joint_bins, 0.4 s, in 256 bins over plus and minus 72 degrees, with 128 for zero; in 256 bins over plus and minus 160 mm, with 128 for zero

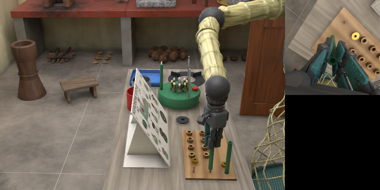R joints 90 -13 76 65 96 77 -112, 708 379 157, 0 0 -100, 17 -99 0, 11. Torso joints 737. Camera 1159 1412 943, -16 -87 -47, -98 19 -2

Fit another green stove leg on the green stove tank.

136 138 131 143 131 132 135 0 120
